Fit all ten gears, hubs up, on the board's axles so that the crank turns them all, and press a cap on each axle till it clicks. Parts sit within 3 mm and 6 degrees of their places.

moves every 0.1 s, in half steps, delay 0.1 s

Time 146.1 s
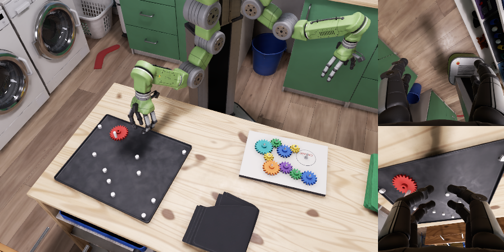C551 R436758465484597479577499437026t518479647i518521646m482521647r482479646e489743522 L662762538500600500414500450126t518574647i518426647m482426647r482574647e602726578

R400508547500538500500
R407516540500536500500
R424524529500528502500
R444530517500520502500
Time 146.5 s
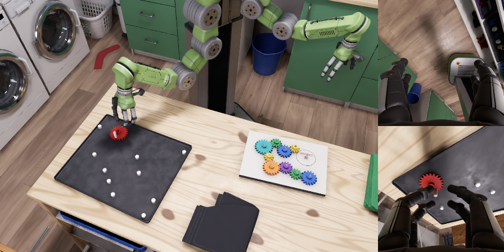C551 R415760475480597485558499419026t518479647i518521646m482521647r482479646e480744520 L662762538500600500414500450126t518574647i518426647m482426647r482574647e602726578

R469528509500512502500
R488522504
R500512502
hold
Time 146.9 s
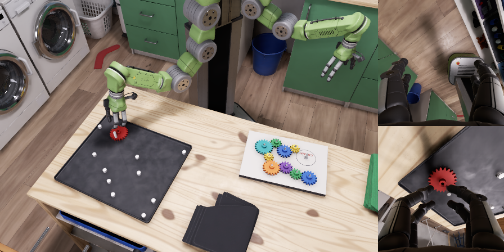C551 R407766477478597487550500413026t518479647i518521646m482521647r482479646e476747520 L662762538500600500414500450126t518574647i518426647m482426647r482574647e602726578

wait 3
Re516462510
Re516462510
Re520466513
R502498502
hold
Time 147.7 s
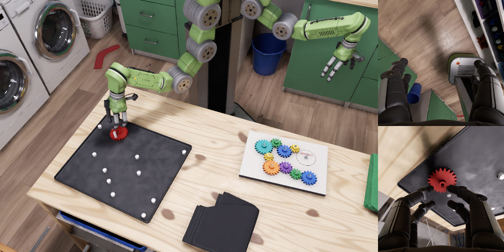C551 R407767477478597487550500413026t518479647i518521646m482521647r482479646e476747520 L662762538500600500414500450126t518574647i518426647m482426647r482574647e602726578

hold
hold
R498500500500504500500
R496500501500508500500
R494500499500516500500
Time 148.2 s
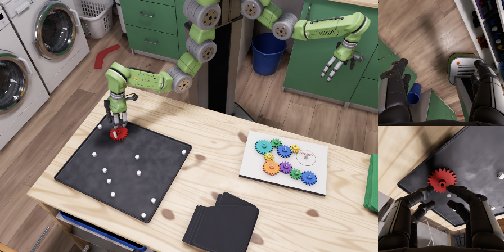C551 R407767477477597488548500412026t518479647i518521646m482521647r482479646e476747520 L662762538500600500414500450126t518574647i518426647m482426647r482574647e602726578

R491500497500524500500
R489500494500532500500
R487500494500536500500
R489504496500534500500
